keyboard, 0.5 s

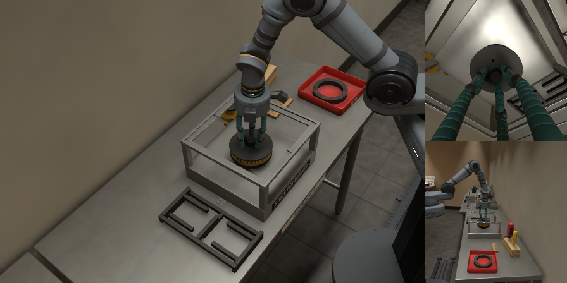R 52 955 917, -3 100 0, 78 2 -62, 45. Base. Camera 1087, -5 72 69, 100 7 0

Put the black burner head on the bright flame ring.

> d3 r37 w6 e2 x23
